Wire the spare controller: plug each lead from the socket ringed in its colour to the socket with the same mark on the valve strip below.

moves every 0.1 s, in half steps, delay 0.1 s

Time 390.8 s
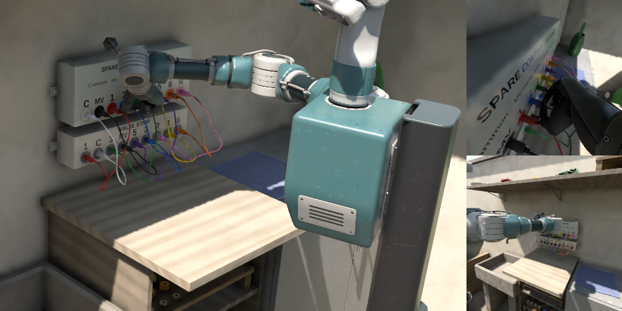C523 R449667700463587532566500575000t517536607i519556608m506544574r490540566l478539560e531629676

R496498501t500503500
R493498503t500501499i500498500
R493496505t501507495i501491496m500500497r500501498l501501498
R490496506t503513491i503486492r500500497
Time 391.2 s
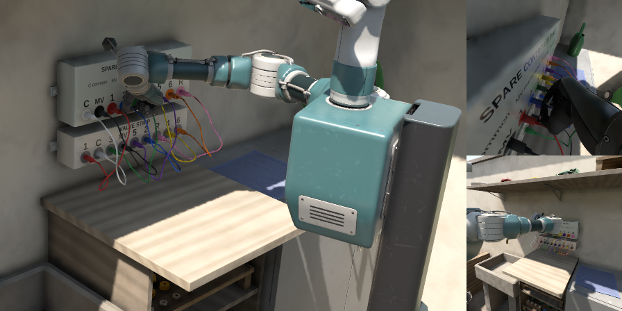C523 R448667700464587533566500575000t517538606i519557607m506544574r490540566l478539560e530629676

R489496504t503515491i503485492m500500497r500500497l501500497
R487498503m500500497r500500497l501500497
R488500506i503485491m500500497r500500497
Ri503484491m500500497r500500497l500500498
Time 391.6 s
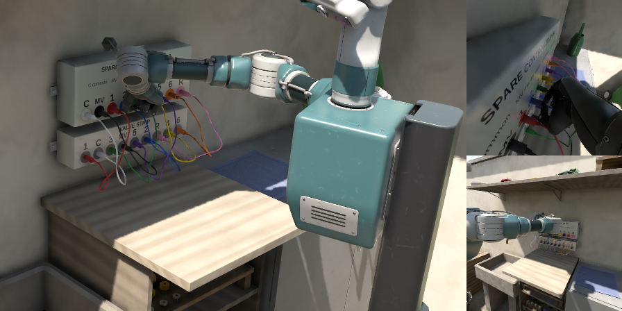C523 R448667700464587533567500574000t517539606i519556607m506544570r490540562l479539556e530629675

R490500508m500500497r500500497l500500498
hold
R488498508t503515490m500500497r500501497l500501498
hold
Rm500500497l500501498
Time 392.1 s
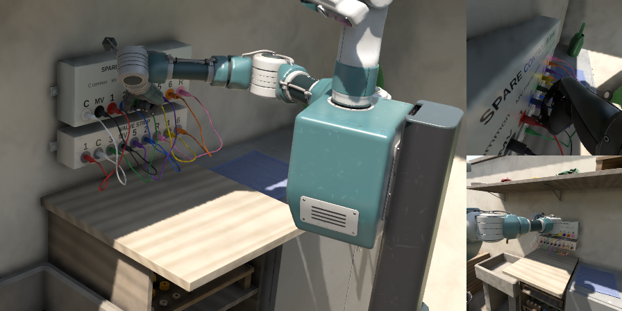C523 R448667700464587533567500575000t517539606i519556607m507544565r490541558l479540553e530629676

R486500507m500501498r499501499
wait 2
R488498506t503513492i503486492m500500501r500501500l500501500
R491498504t501505497i501494496m500499505r500500503l500500503
Rt501495500i500504500m500501507r500499508l501498507
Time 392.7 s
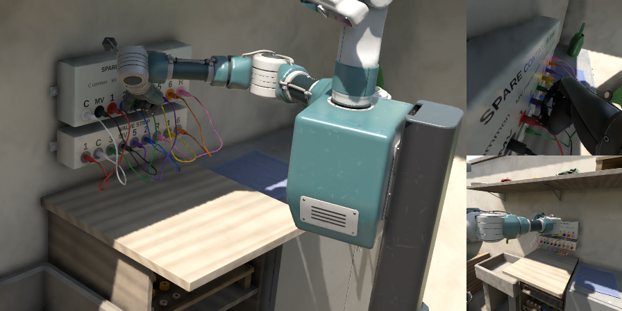C523 R448667700464587533567500575000t517539606i519556607m507545564r490542557l478541552e530629676

R493498503t501491502i499508501m500499509l500499504
R496496499t501489503i499509502r500500504
R502496498t500490503i498509502r500500502l500500502
R511494488t500492501i499504501l500500502
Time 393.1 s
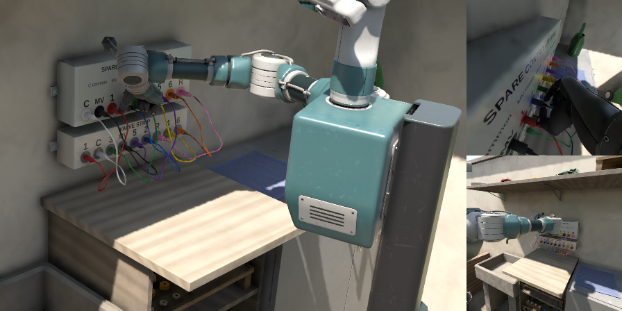C523 R448666700463587533566500575006t518532607i518564608m507543573r490541564l478540557e530629676

R521488478500498498500t500493500m500500501
R537478465500492500500i500499500r500500501l501500501
R554472453500484500500t499497499i499503500e550490524
R571476438500474500500t499494500i499509500l501499501e573486531
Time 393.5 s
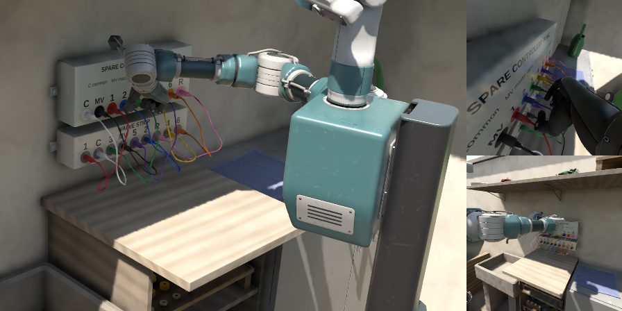C523 R453663695462587531563500578015t518525607i517566608m507543574r490541566l478540559e534629678

R584484427498462498500t498489502i498514502
R590492420498456498500t497487508i498515508
R588494419498452498500t498491508
R583498422498454498500
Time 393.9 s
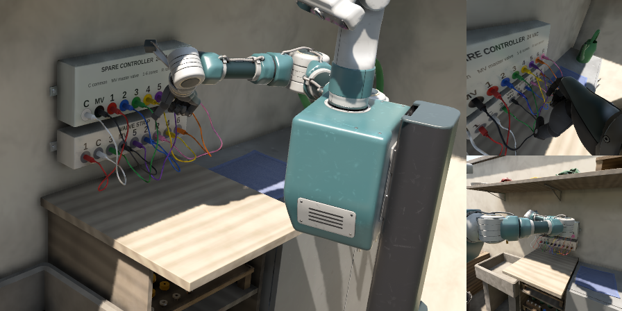C523 R470660680455587520539500592035t515513612i515582614m507543574r490541566l479539560e552627684

R573496430498458498500t499498502e585490507
R553496448498470498500t500499501e565486504
R530498468498482498500
R512500484498490498500t501500500
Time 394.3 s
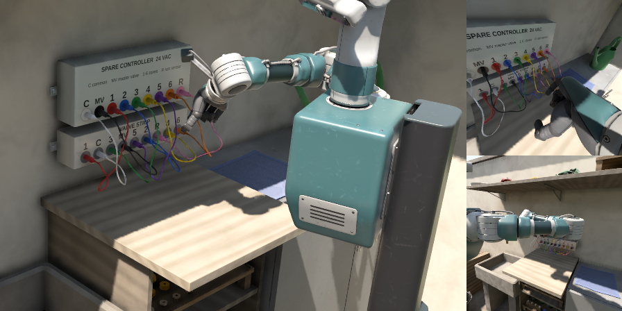C523 R484660668452588507514500599040t514509616i515585616m507543574r490541566l479539560e569625686

R503498495
hold
hold
R502498509500504500500t500505492i501494492
R503498525500508500500t501511491i502489492
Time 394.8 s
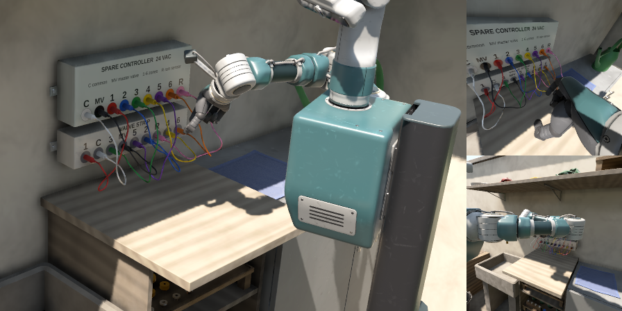C523 R484660667453588505511500599040t515509616i515585616m507543574r490541566l479539560e571625686

R504498554502516500500t501511493i501489494
R504498581502524502500t501509497i501490498
R504498601500528502500t501510499i501490499
R506496612500532500500i501495500
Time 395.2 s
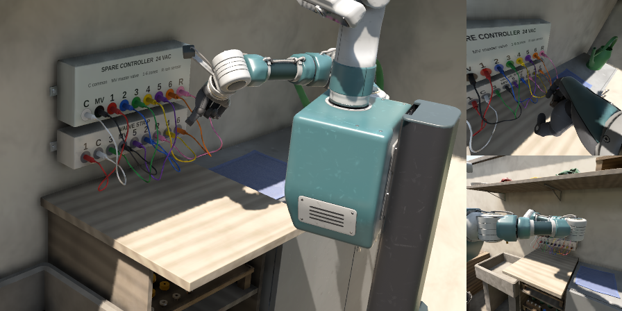C523 R485660678454588511522500597021t516522607i517571608m507543574r490541566l479539560e574625686

R505496614502534500500t501506500i501495500
R503498613502534500500t501504500i501496500e500494502
R503498615502532500500t500496499i500497499m500500499r500500499
R503496615502532502500t500497500i500499500m499500500r500499500
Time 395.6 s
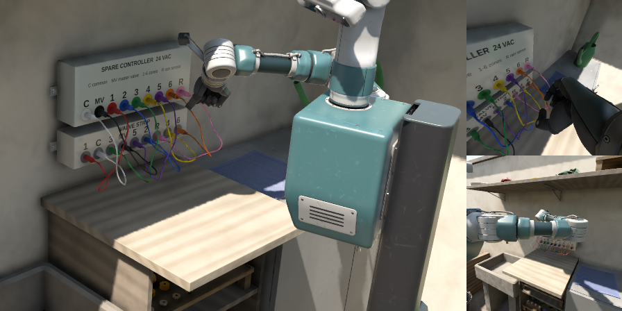C523 R486660704457588521545500589008t517530607i518563608m507543574r490541566l479539560e576625686

R502498609502530502500t500502500
R498502598504526501500t500503500
R494508572504520501500t500500499i500499500
R490512545502512500500t500502499i500496499m500500499r500501499l500500499
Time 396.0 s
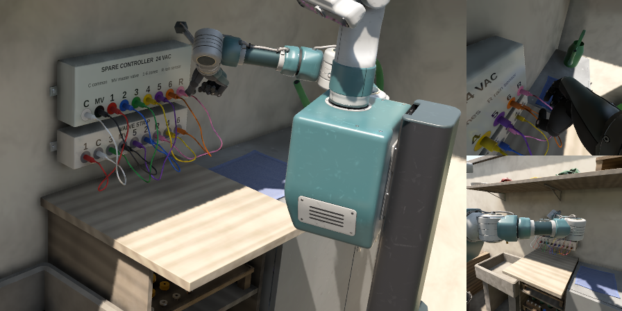C523 R486660728462588530563501578008t517530606i518563608m506543574r490540566l479539560e571625686

R491510523t500501500i500499500m501500500r500501500l500500499
R494508507t500503500i500498499m500500499r500500499
Rt500501501i500502501m500501501r500500501l500500501
Ri500501500
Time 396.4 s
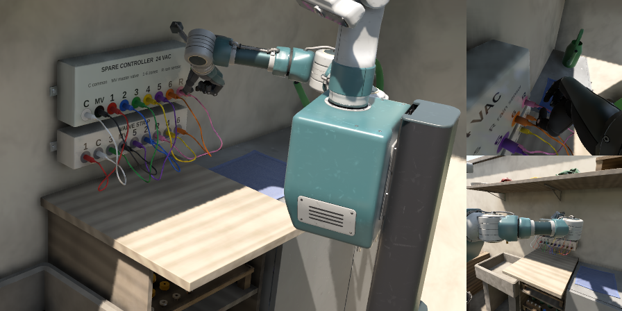C523 R485662735464587532567500574005t517532606i518561607m506543574r490540566l479539559e567626686

hold
hold
R498500498t500498500i499502500r500500499
R498502500
R498504502
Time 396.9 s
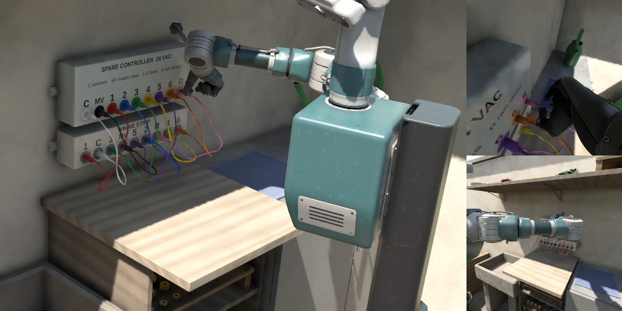C523 R484663735464587532567500574007t517531607i518563608m506544574r490540566l478539560e567627686

R496506501
R494508501
R493510503
R493510505
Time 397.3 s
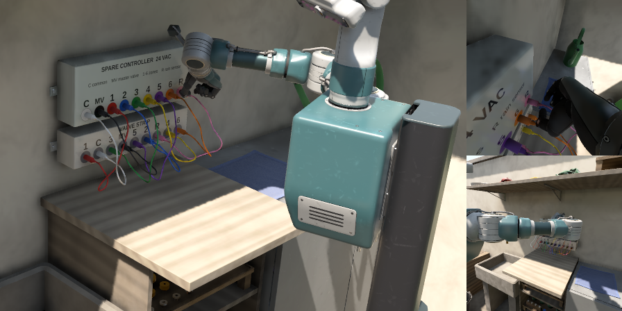C523 R483665736464587532567500574009t517531607i518564608m506544574r490540566l478539560e566627686

R493510503t500503500i500497500
R494506499t500505500i500495500
R496502499i501495500
Ri501495500
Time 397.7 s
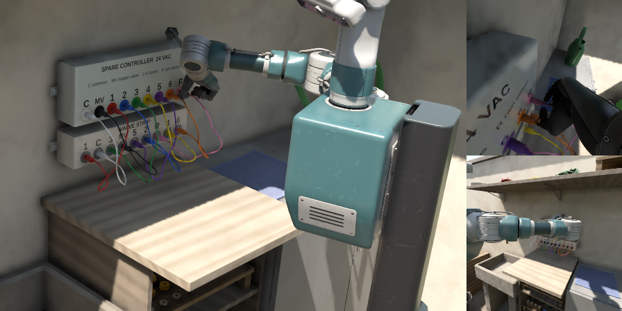C523 R482666737464587532567500574004t516533607i518561608m506544574r490540566l478539560e564628686

Ri501495500
Rt502502500i499500500
Rt501503500i499501500
R498500500t501503500
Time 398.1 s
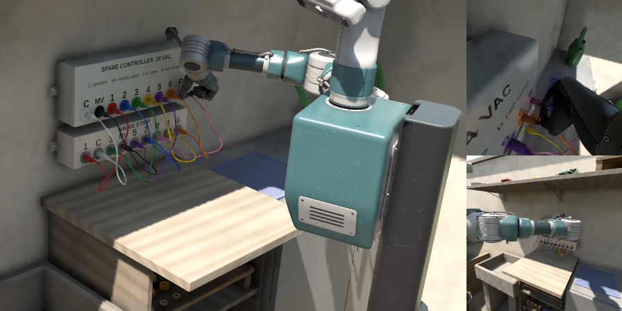C523 R482666737464587532567500574000t517535607i518557608m506544574r490540566l478539560e564628686

R496500499t501504500
R494498499t500498499i500499499
R494498501t501505496i501492496m500500498r500500499l500500499
R491496502t502511493i503486493m500500497r500500497l501500497
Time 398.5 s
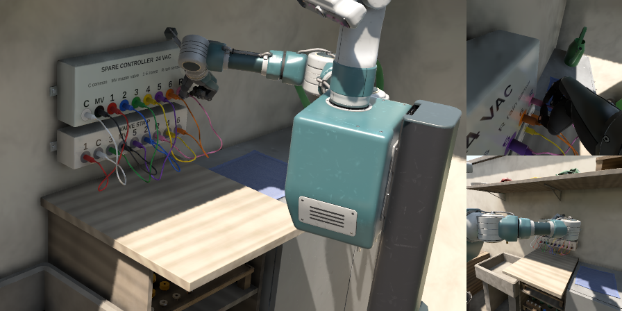C523 R481667738464587532567500574000t516537606i518559608m506544574r490540566l478539560e563628686

R492496500t504517490i504483489m500500497
R490496500m500500497r500500497l501501497
Rt504515492m500500497r500500497
R490498500m500500497l500500498
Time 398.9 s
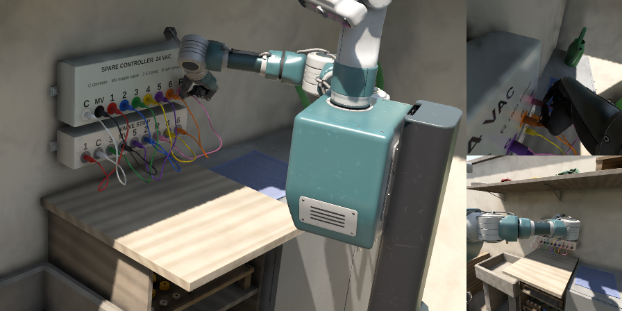C523 R481667738464588533567500574000t515538605i518558608m506544570r490540562l479540556e562628686

R489500502m500500497r500500497l500500498
R491498502
Ri504483489m500500497r500501497l500501498
hold
R489498502m500500497r500501498l500501498
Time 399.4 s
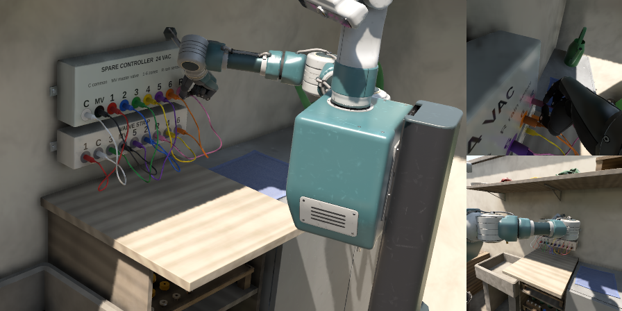C523 R481667738464587533567500574000t515539605i518558608m506544566r490540559l479540553e562628686

hold
hold
R492498500t504513493i503485490m500501500r499501500
R494498501500500500500t504506497i502492494m500500504r500499502l501499502
Rt503497500i500501498m500500506r500499506l501498505
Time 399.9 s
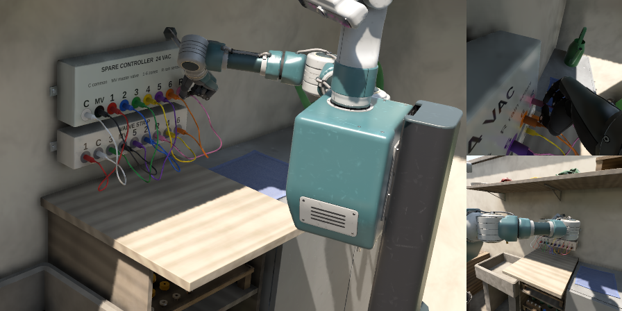C523 R481667738464587533567500574000t515539605i519558609m506545564r490542557l478541552e562628686

Rt502494502i499504499m500498508l500499504
R496496499t503493503i499504500m500498505
R501494496t504492504m500499504r500500502l500500502
R507490489t505493504r500500502e508490502
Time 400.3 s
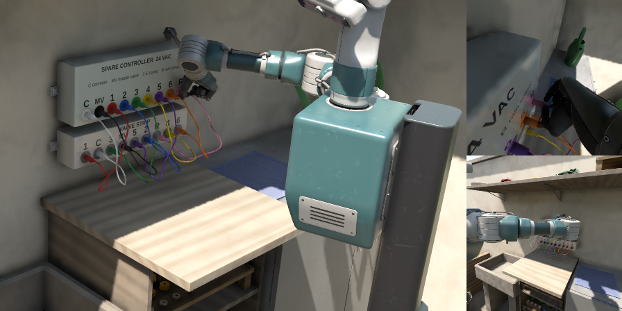C523 R481667739465588533568500574002t515535604i518561608m506542572r490540563l478540556e562628686

R514484483t505494503m500501501r500500502l500500502
R528474467500498500500m500501501r500500502l500500502
R538462449500496500500t499498499i500503500
R541452427500496500500t497494499i499509500
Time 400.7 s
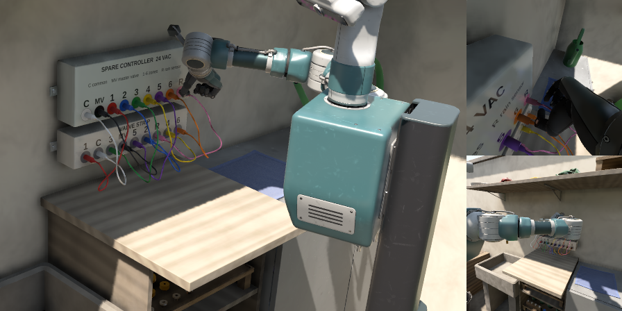C523 R485663734464587532566500575009t520529608i518562608m506543574r490540565l478539559e566626686

R540450413t497489500i499513500
R540458403498494498500t497487504i498516505
R544474397498488498500t497487508i498513509
R552494399498474498500
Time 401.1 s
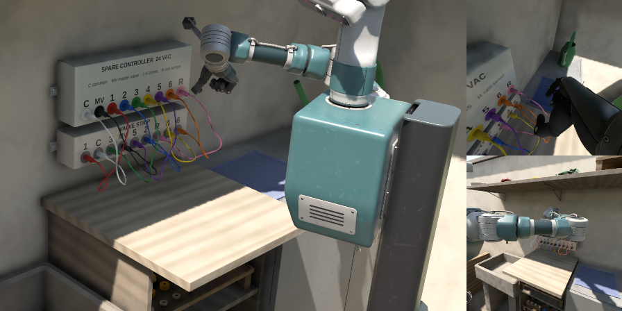C523 R494654716463588531563500577030t516517610i516579611m506543574r490540566l478539559e576624686

R560512405498458498500
R562524418498448500500t499498501i500501500
R557528431496446499500t501499501
R540524452498458500500
